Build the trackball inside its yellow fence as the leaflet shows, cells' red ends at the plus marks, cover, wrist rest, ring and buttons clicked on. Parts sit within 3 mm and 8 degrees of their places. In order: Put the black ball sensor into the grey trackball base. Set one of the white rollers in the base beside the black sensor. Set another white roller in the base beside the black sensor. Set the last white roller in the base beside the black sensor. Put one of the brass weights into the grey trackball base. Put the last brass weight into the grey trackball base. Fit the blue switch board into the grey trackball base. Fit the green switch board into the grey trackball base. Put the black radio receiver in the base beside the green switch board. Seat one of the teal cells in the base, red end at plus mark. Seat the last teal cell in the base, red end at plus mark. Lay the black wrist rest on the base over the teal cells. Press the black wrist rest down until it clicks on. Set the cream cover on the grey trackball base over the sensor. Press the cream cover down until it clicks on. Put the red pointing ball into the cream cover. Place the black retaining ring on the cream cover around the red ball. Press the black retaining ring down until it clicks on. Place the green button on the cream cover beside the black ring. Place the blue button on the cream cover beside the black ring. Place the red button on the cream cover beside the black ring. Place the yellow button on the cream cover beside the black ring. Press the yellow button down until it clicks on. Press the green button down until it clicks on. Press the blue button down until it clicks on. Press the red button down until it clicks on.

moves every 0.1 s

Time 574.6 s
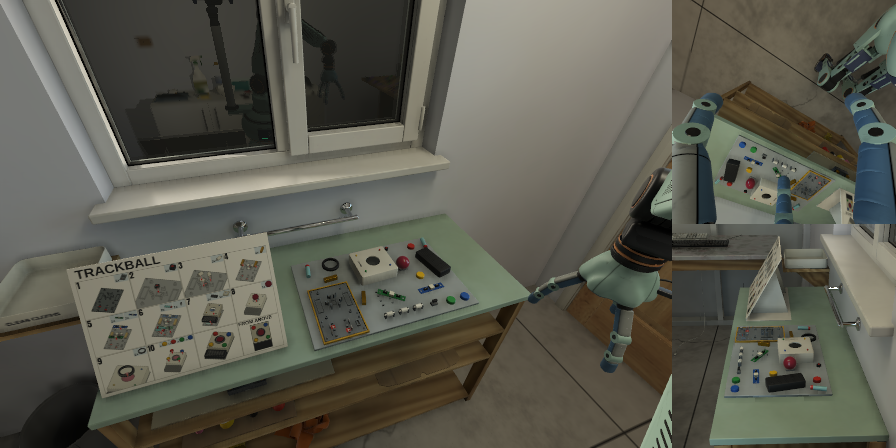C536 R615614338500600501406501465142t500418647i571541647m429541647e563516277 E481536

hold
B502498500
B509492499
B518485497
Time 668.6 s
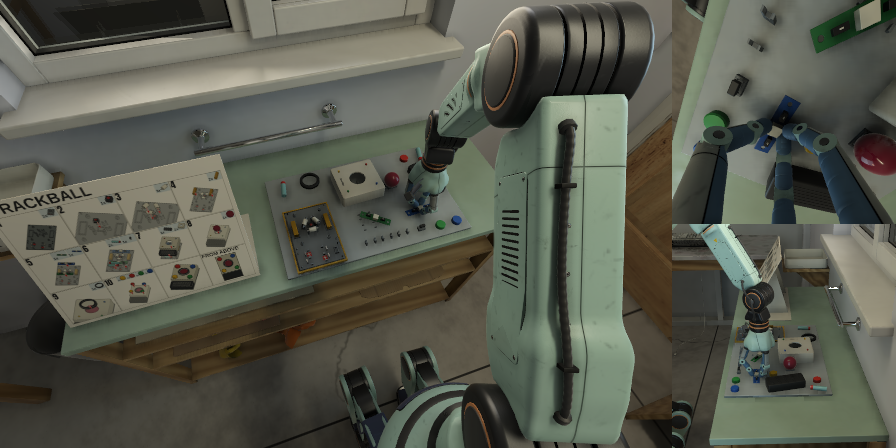C557 R559667379500600500465500594009t500476646i506503648m494503648e554540322 E483557

hold
hold
R500494500
R499488500
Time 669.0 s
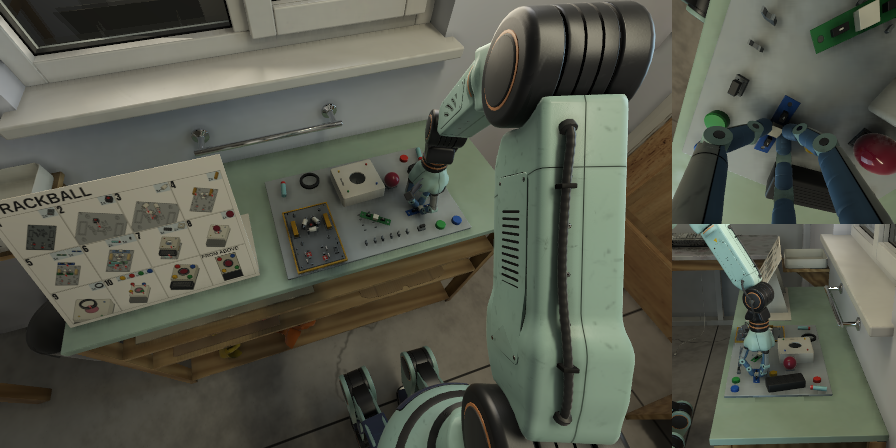C557 R559667379500600500465500594009t500476646i506503648m494503648e554539321 E483557

R492486499
R481487499
R464489499
R448490498500501500500
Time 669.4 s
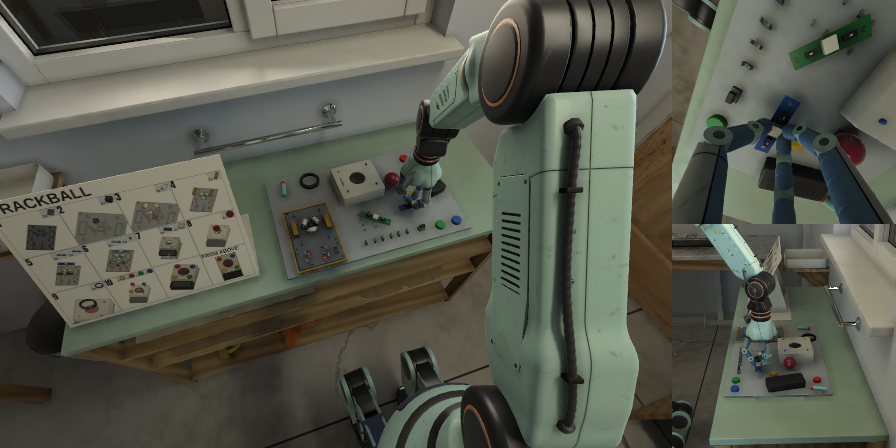C557 R550661378500600500466500594009t500476646i506503648m494503648e550536318 E483557

R439491497
R435491497500501500500
R435492496
R434492496500501501500
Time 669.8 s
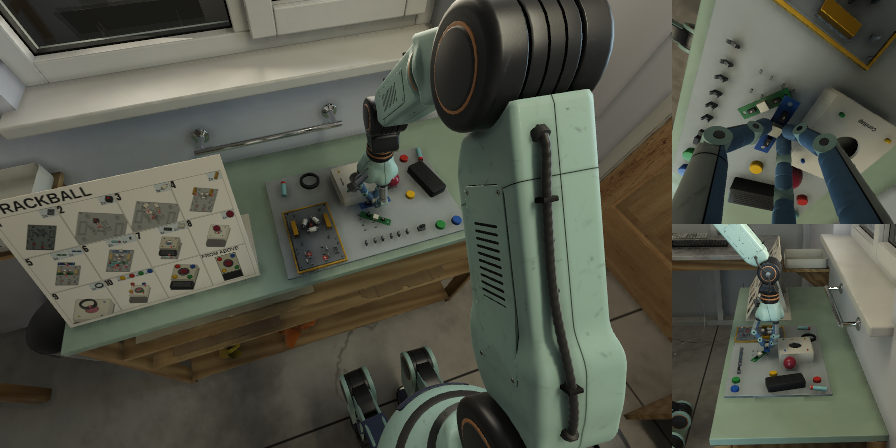C557 R527657377501600500467500594009t500476646i506503648m494503648e538535315 E483557

R434494497500501501500
R436497497
R439503497500501500500
R444508497
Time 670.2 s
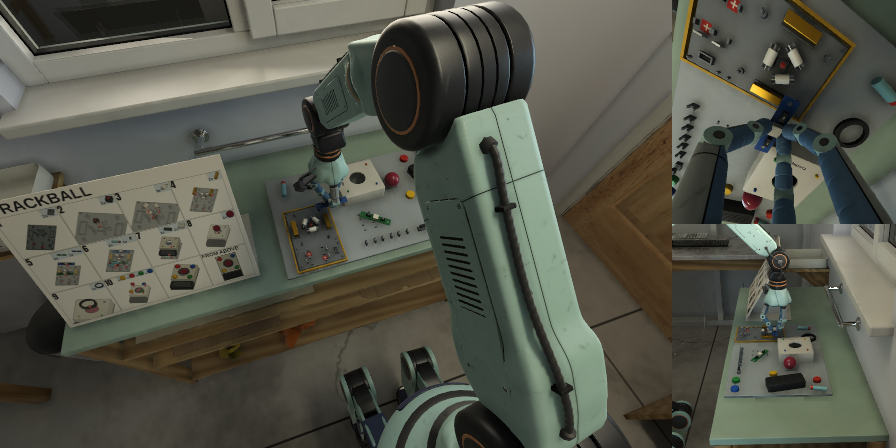C557 R498655374501600500468500595009t500476646i506503648m494503648e526539314 E483557

R458512498
R475513499
R489509500
R496505500
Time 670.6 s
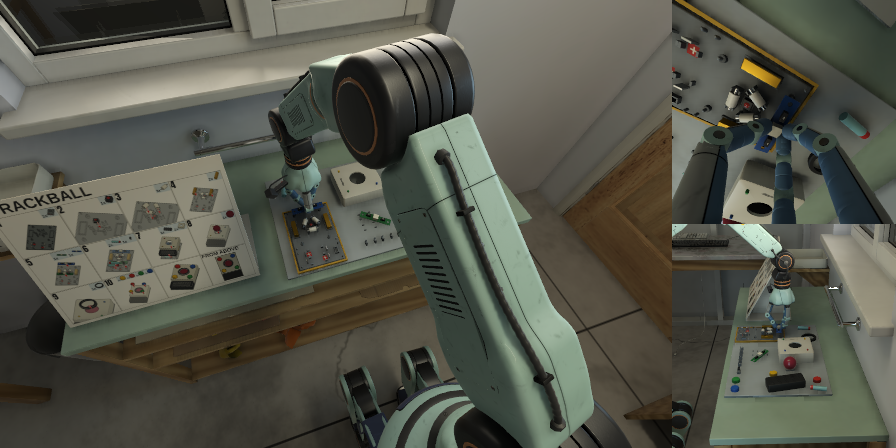C557 R482660373501600500469500595009t500476646i506503648m494503648e519545315 E483557

R500502500500500501500
hold
hold
hold
hold
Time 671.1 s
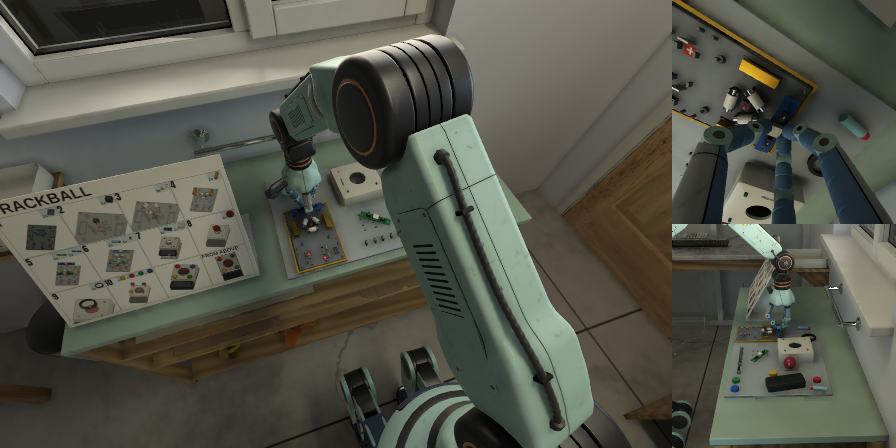C557 R482661373500600500469500595009t500476646i506503648m494503648e519545316 E483557

R500501500
R499503500
R499506500500501500500
R500508500
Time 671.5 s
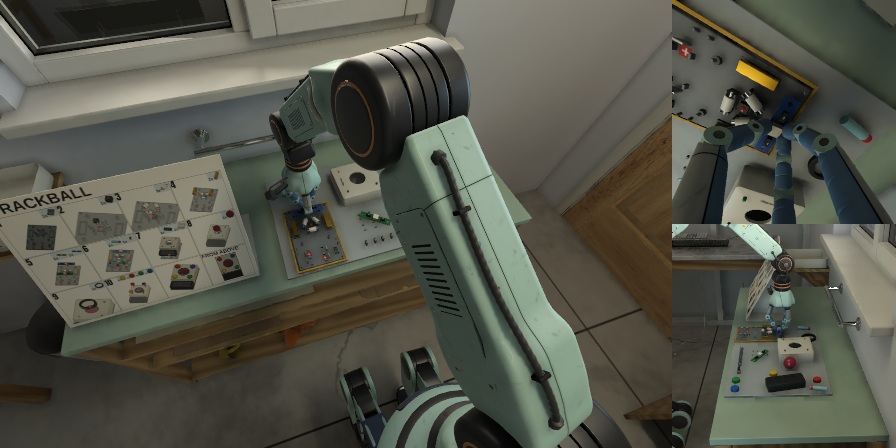C557 R482663373500600500469500595009t500476646i506503648m494503648e518546316 E483557

R500507500
R500505500
hold
R500501500
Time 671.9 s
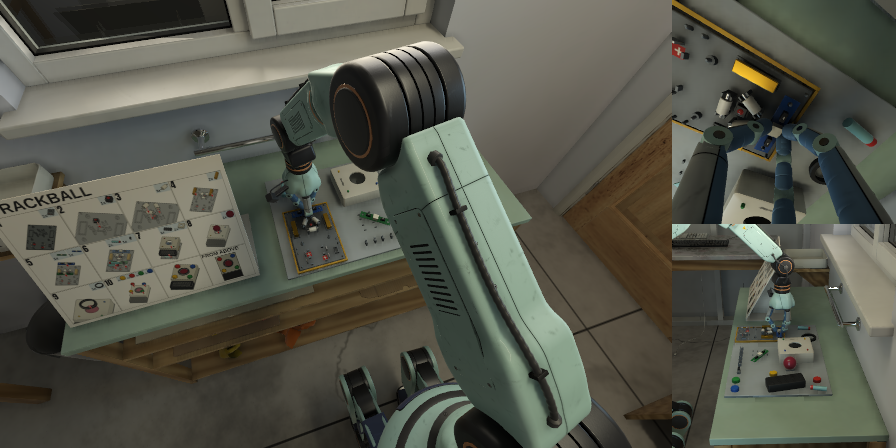C557 R482664373500600500470500595009t500476646i506503648m494503647e518547317 E483557

hold
hold
Rt500498499i502501500m498501500
hold
Rt500498499
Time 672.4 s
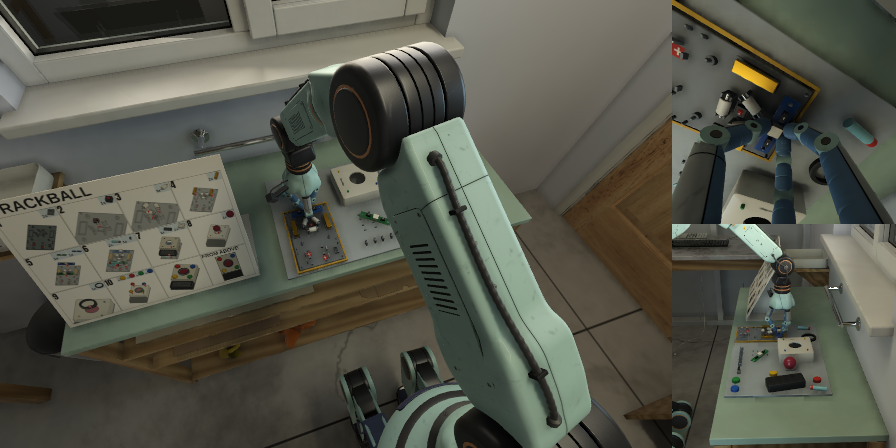C557 R482664373500600500470500595012t500474646i508504648m493504648e518547317 E483557

Rt500497500
Rt500495500m500500499
Rt500495501
Rt500496501i499500499m501500499
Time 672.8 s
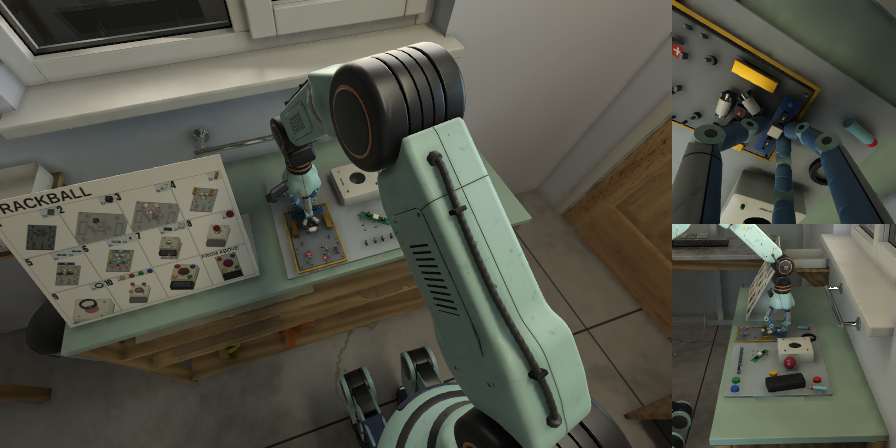C557 R482664373500600500470500595016t500470646i508504648m492504647e518547317 E483557

hold
Rt500497501
Rt500497501
Rt500496501
hold
Rt500496501
R500500501
R500499502t500495500
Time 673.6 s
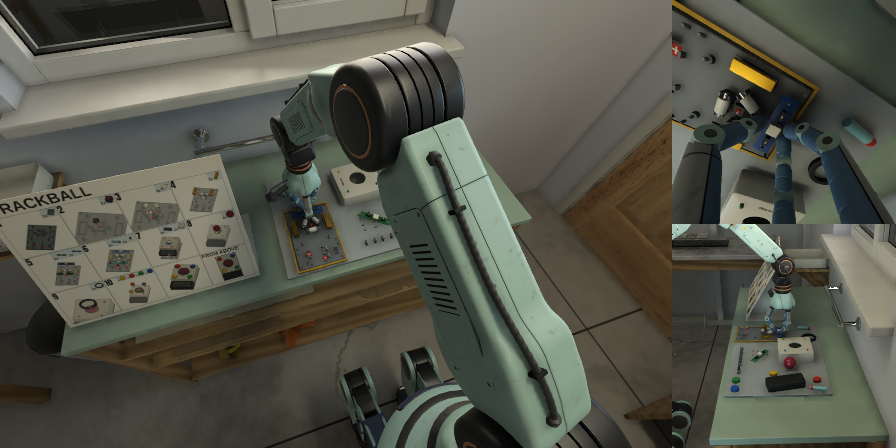C557 R482664374500600500470500595017t500468647i507504647m493504647e518548317 E483557

R500493501t500496500
R500488500t500498500
R500491500t500501500
Rt500502500
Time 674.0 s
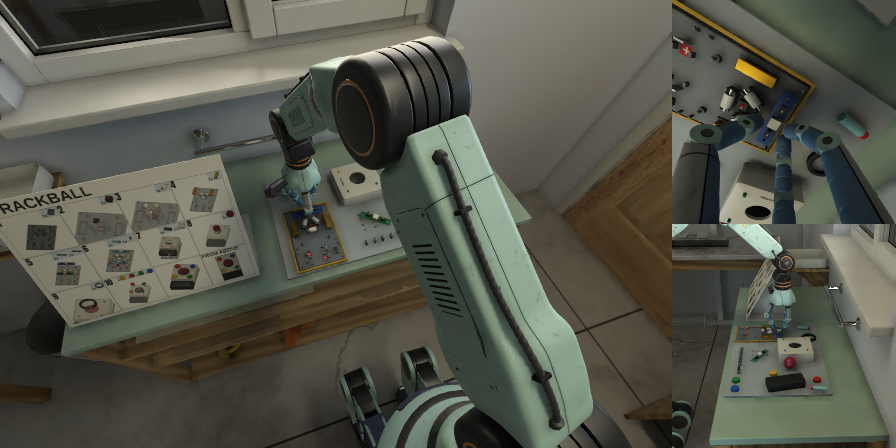C557 R482661374500600500470500595018t500466647i507504647m493504647e519546316 E483557

Rt500502500
hold
Rt500501500i501501500m499501500
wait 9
R508495499500503500500
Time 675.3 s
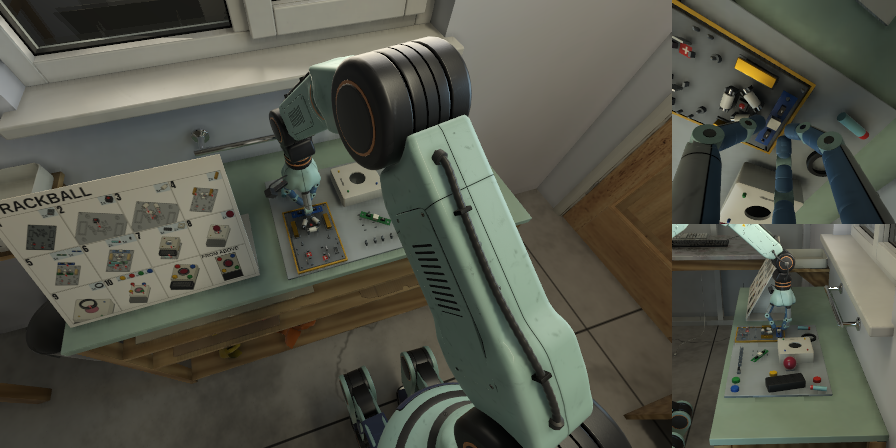C557 R482661374500600500470500595018t500468647i508505647m492505647e519546316 E483557

R519491498500507500500
R537491497500514500500
R552495496500520500500
R560497495500523500500
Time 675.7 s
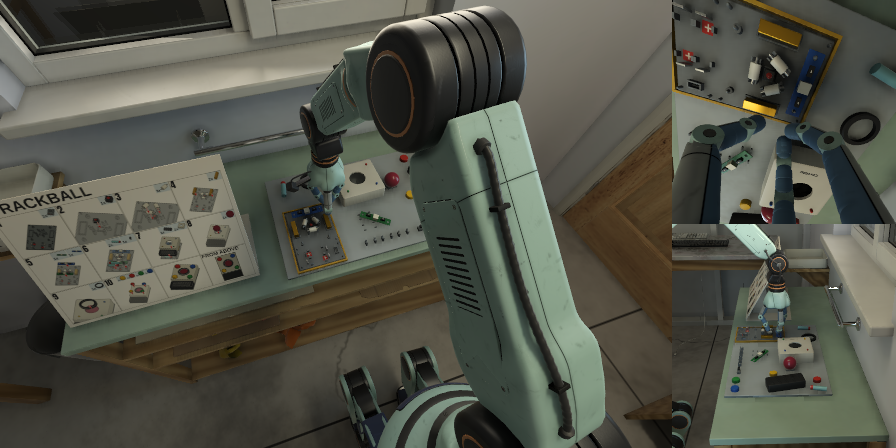C557 R496658373500600500489500599018t500468647i508505647m492505647e526539314 E483557

R563499495500524499500
R561502495500524499500
R557506495500522500500
R541509496500516500500
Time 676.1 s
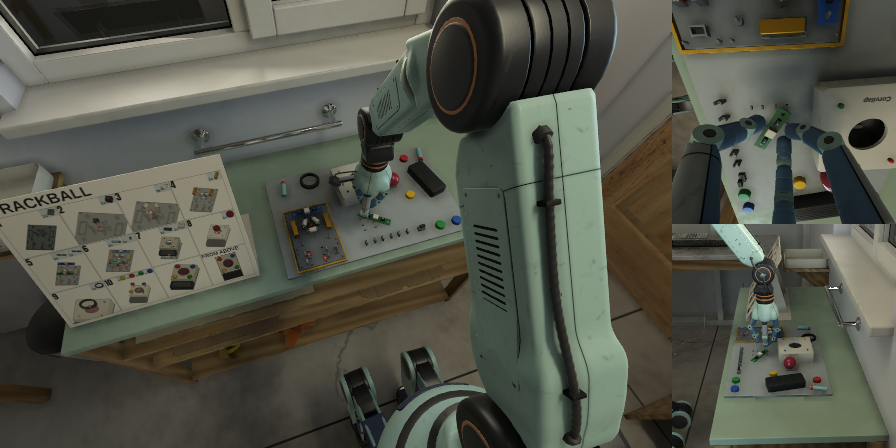C557 R525660371499600500527500596019t500468647i508505647m492505647e538533314 E483557

R525510498500510499500
R512508499500505499500
R504505500
R500502500
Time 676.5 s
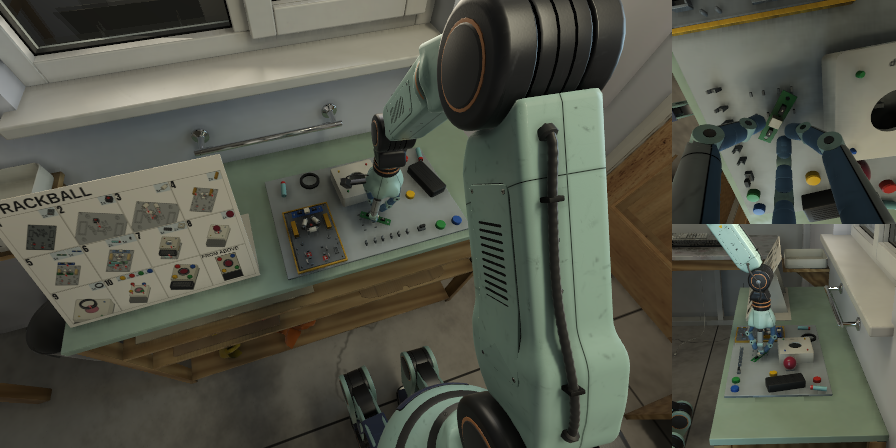C557 R530662371500600500533500594019t500468647i508505647m492505647e541534315 E483557

hold
hold
hold
hold
R500502500500498500500
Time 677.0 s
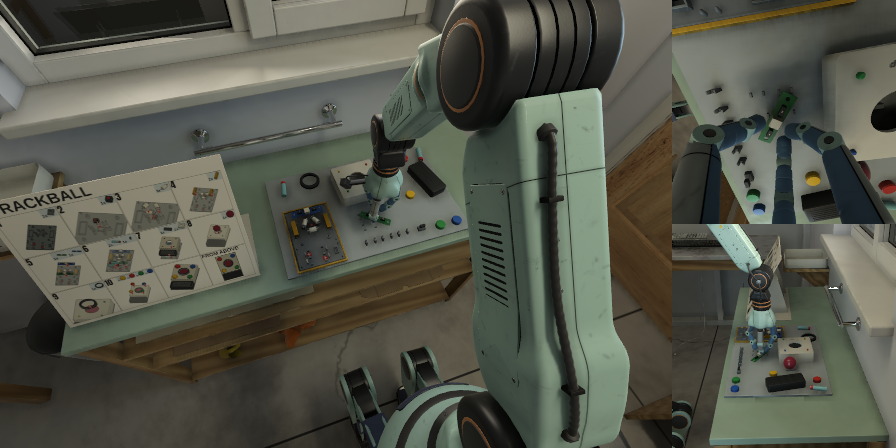C557 R530662371500600500533500594019t500468647i508505647m492505647e541534315 E483557

R500504500500496500500
R500506500
R500508500
R500507500
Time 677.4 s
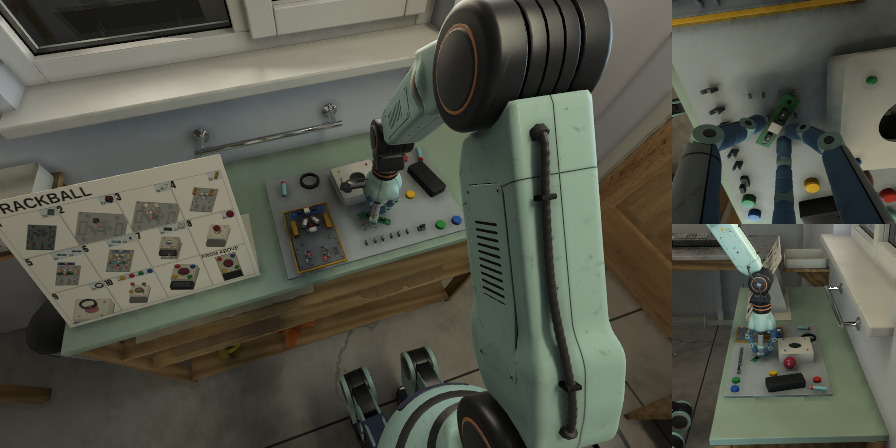C557 R530665371500600500530500595019t500468647i508505647m492505647e541536316 E483557

R500505500
hold
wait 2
Rt500505500i495497500m504497500
hold
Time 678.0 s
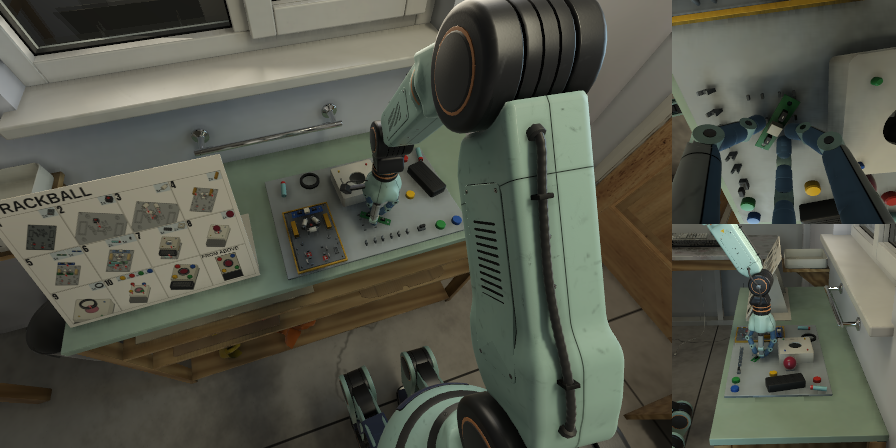C557 R530666371500600500530500595017t500469647i508504647m492505647e540537317 E483557

Rt500505500m504497500
Rt500505500m504499499
Rt500505500
Rt500502500
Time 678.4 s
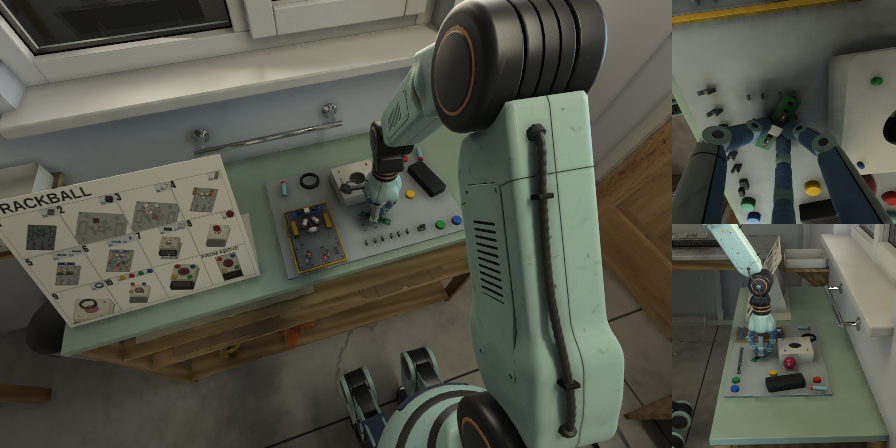C557 R530666371500600500530500595010t500475647i506503648m493503648e540537317 E483557

Rt500502499i492497496m507497496
Rt500505498i489495494m510495495
hold
Ri489495494m510495495
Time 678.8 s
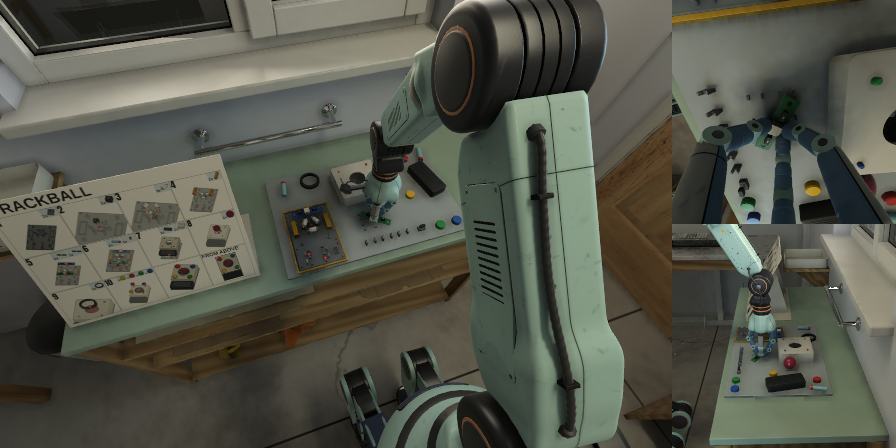C557 R530666371500600500530500595009t500475646i506502648m494502648e540537317 E483557

Rt500505498
Ri489495494
hold
R500499500
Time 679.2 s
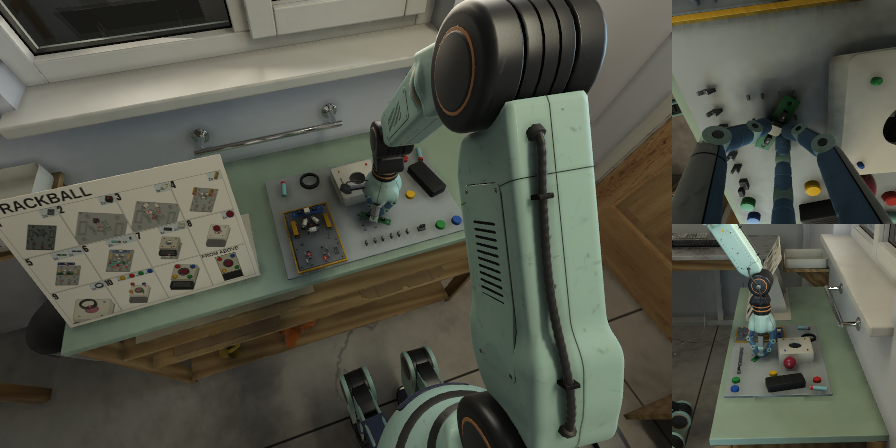C557 R530666371500600500530500595009t500476646i506502648m494502648e540537317 E483557

R500494500
R499489499500499500500
R493488497500497500500
R483488493500493500500
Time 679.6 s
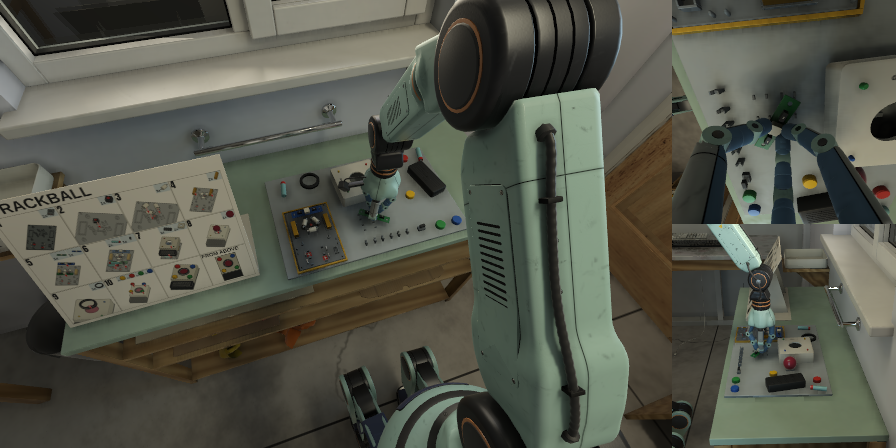C557 R528662370500600500527500596009t500476646i506502648m494502648e540534315 E483557

R469490487499487500500
R456492481499481500500
R449495478500478500500
R446497477500477500500
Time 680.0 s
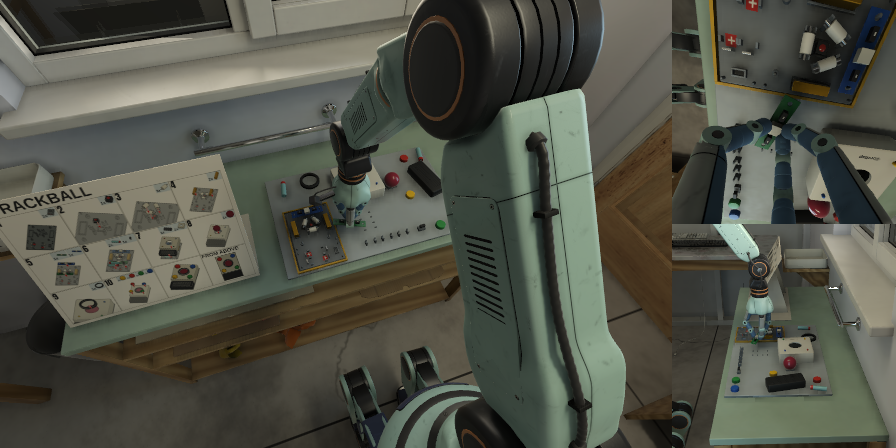C557 R509659361500600500498500600009t500476646i506502648m494502648e533531310 E483557

R448499478500478500500
R451500479500479501500
R464502484499485501500
R478504490499491500500
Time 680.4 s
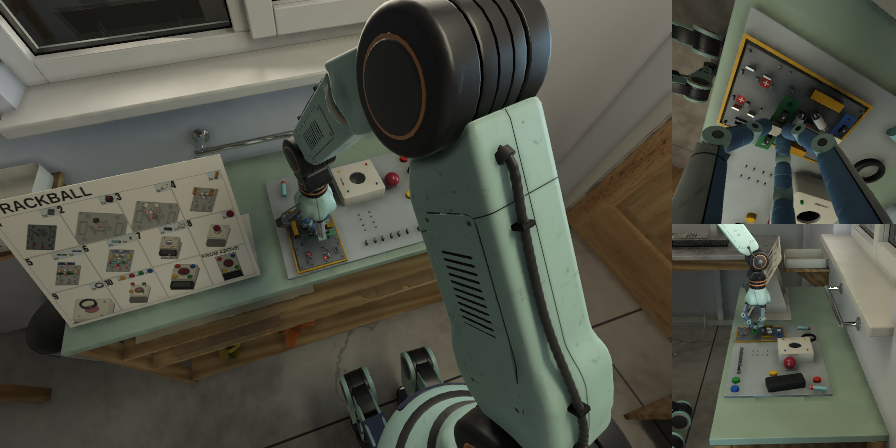C557 R491659353500600500473500596009t500476646i506502648m494502648e524532306 E483557

R490505496
R497504499500499501500
R500502500
R501501500
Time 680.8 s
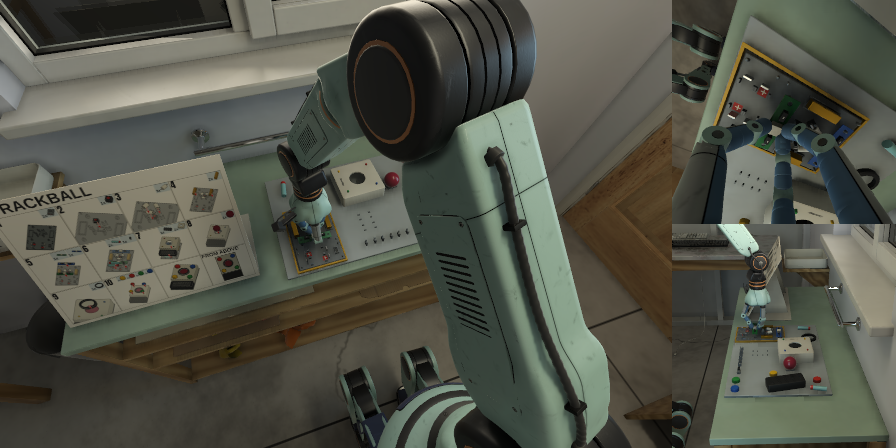C557 R489661352500600500469500595009t500476646i506502648m494502648e522533306 E483557

hold
hold
hold
R500501501500499500500
R500503501500498500500
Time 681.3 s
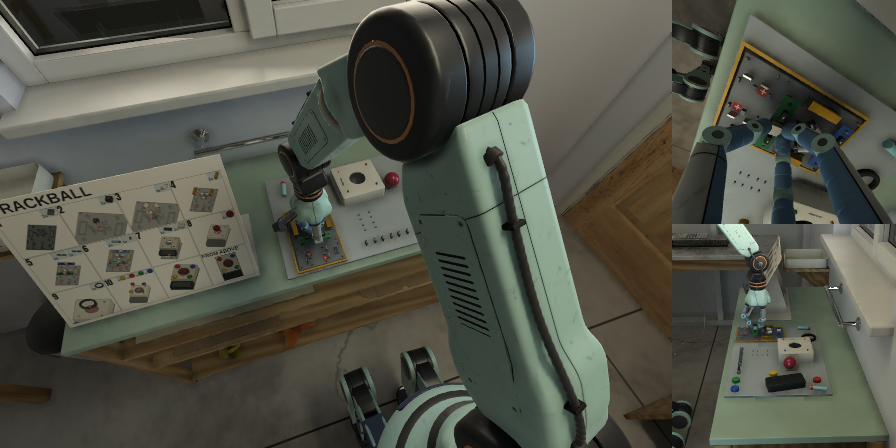C557 R489661352500600500468500595009t500476646i506502648m494502648e522533306 E483557

R500506501
R500508500500499500500
R500507500
R500505500
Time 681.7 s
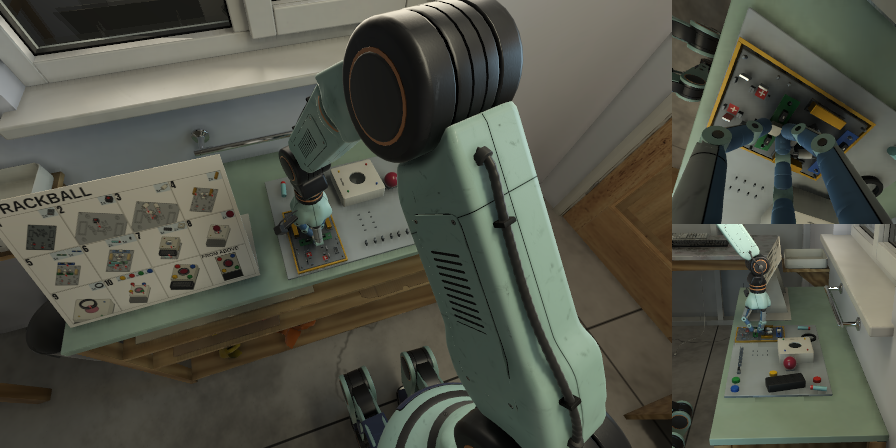C557 R489664352500600500467500594008t500475646i506502648m494502648e521535308 E483557

Rm510496494
hold
hold
Rt500498499i501502500m499502500
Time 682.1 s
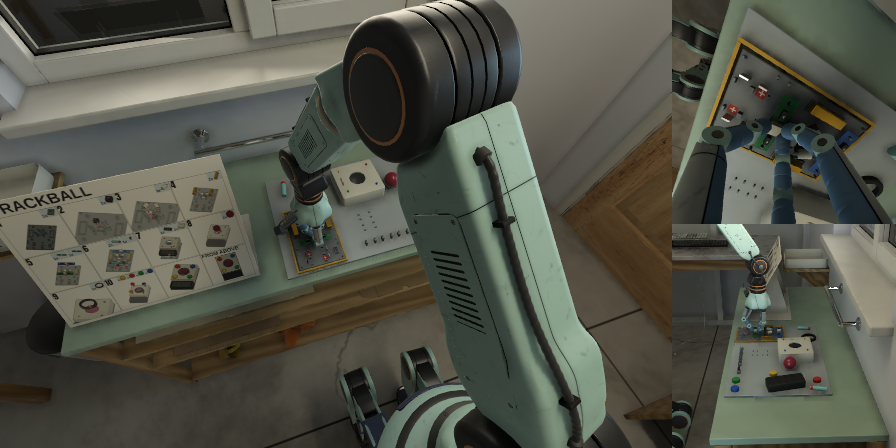C557 R489664352500600500467500594009t500475646i505502648m494502647e521535308 E483557

hold
Rt500498499m499503500
Rt500497499i501503500
Rt500496500i500504500m500504500
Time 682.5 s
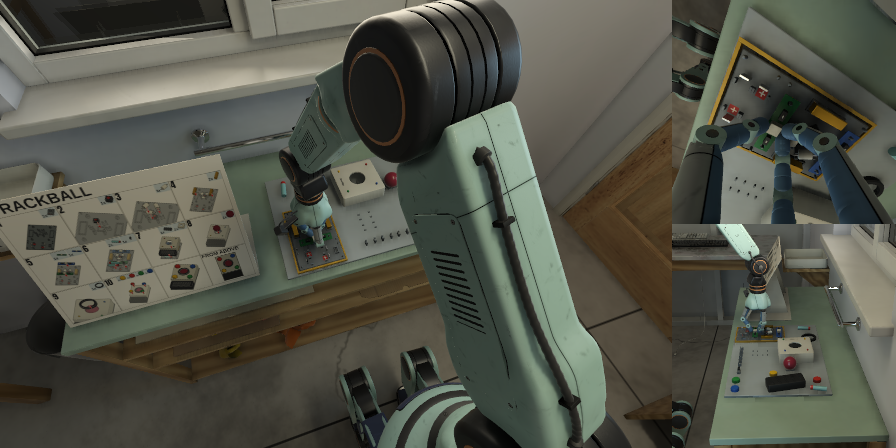C557 R489664352500600500467500594012t500472645i506502647m493502647e521535308 E483557

Rt500495501
Rt500497501
Ri500504500m500504500
hold
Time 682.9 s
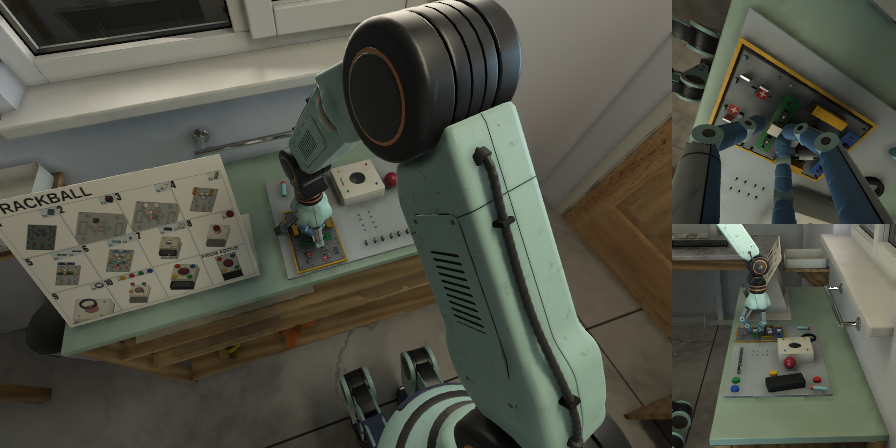C557 R489664352500600500467500594015t500468646i506503647m493503646e521535308 E483557

hold
R499500502i501505500m500505501
R499499503m500506502
R499494503i502506500m501506502
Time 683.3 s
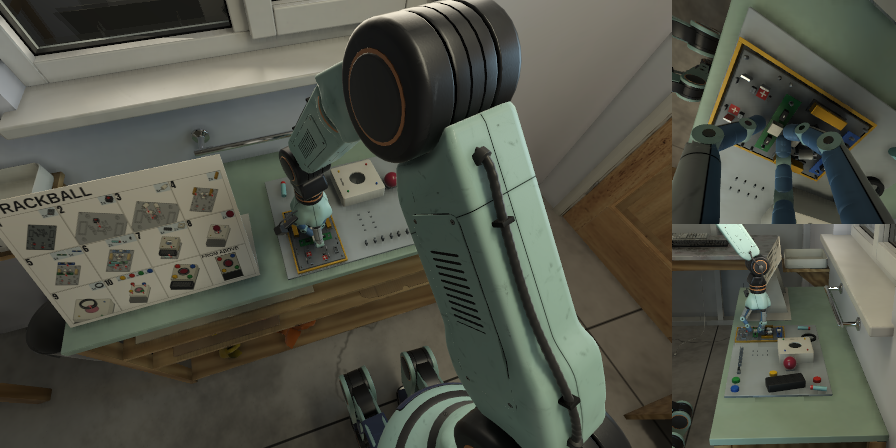C557 R489664352500600500467500594016t500468646i507504646m493504646e521535308 E483557

R499489503i502506501
R499491502i501503502m500506502
Ri499498500m500501501
Ri498496500m500497500
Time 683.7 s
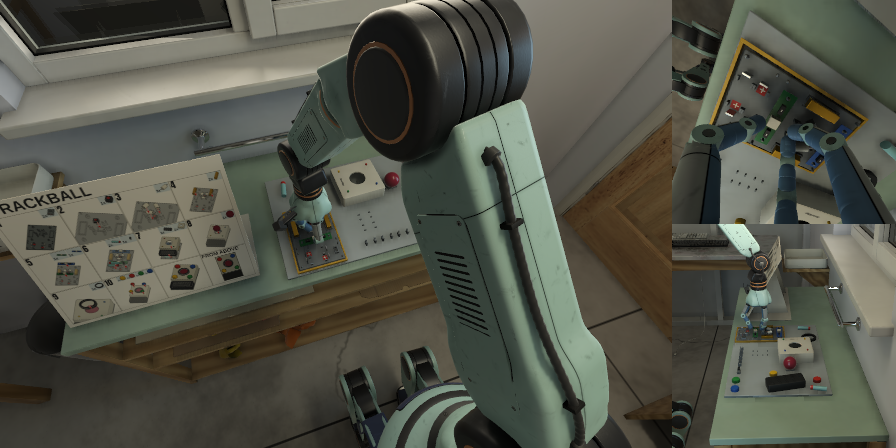C557 R488661353500600500467500594021t500468646i508508647m493509648e522533307 E483557

Ri498496499m500495498
Rt500504500i500498499m498497498
Rt500504501
Ri501500500
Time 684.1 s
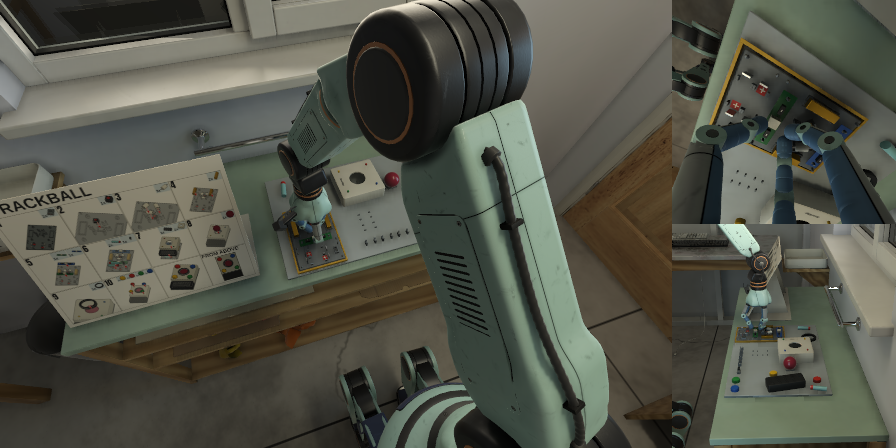C557 R488661353500600500467500594016t500471647i508505646m492505646e522533307 E483557

hold
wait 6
R500498500
R502496500
R508496501
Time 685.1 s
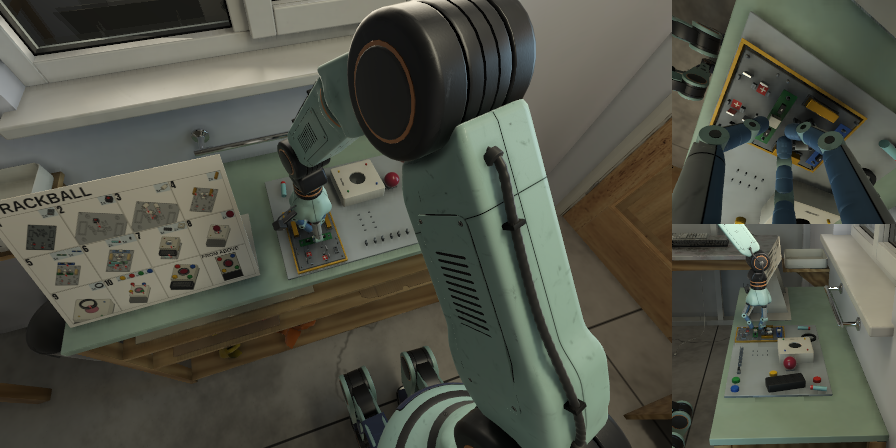C557 R489660353500600500467500594016t500472647i509505647m491505646e523533306 E483557

R517496502
R532497503
R547498505
R554499507
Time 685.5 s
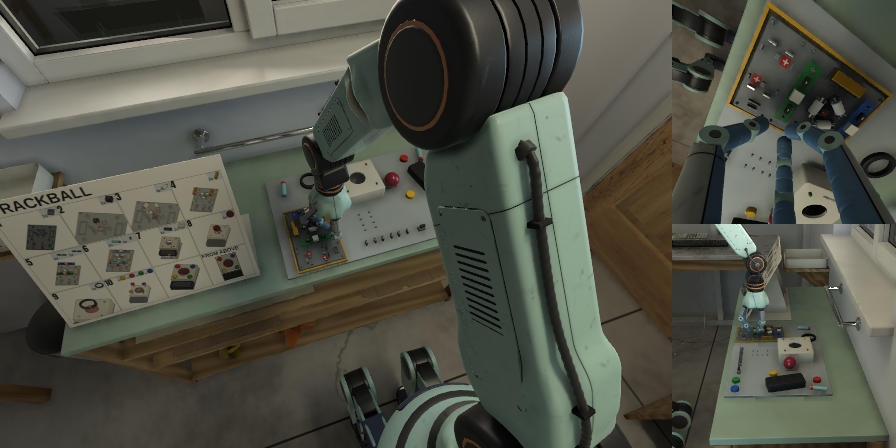C557 R502659355500600500467500594016t500472647i509505647m491505646e529530306 E483557

R557500507
R558500507
R559500507
R559500507
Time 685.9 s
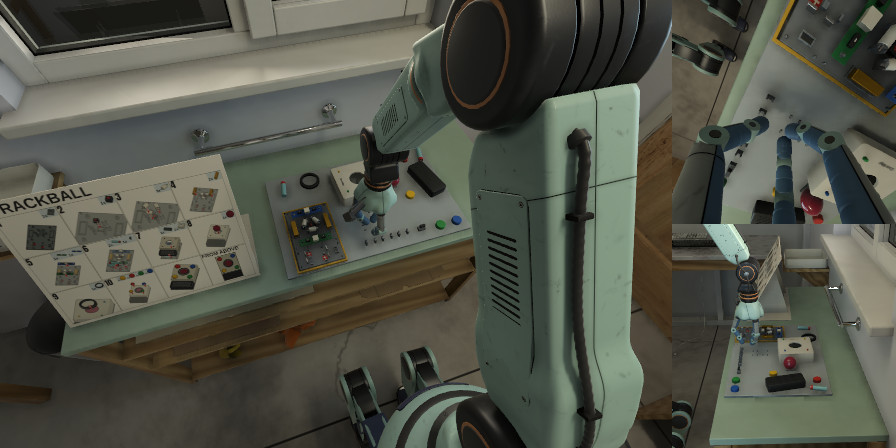C557 R524659358500600500467500594016t500472647i509505647m491505646e540527308 E483557

R558501508500501500500
R555502507
R551503506
R537504504
